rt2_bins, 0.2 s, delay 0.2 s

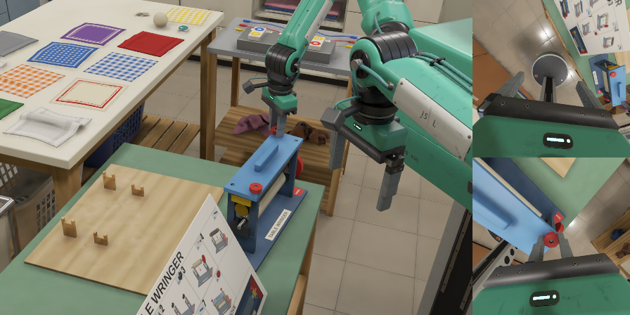R 188 -512 223, -1 0 -100, -2 -100 0, 29. L 420 57 493, 0 0 -100, 0 -100 0, 110. Base. Camera 952 572 999, -42 -72 -55, -87 48 4

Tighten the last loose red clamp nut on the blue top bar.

0 128 128 128 129 126 40 255 128 128 128 128 128 128 0 128 128 128
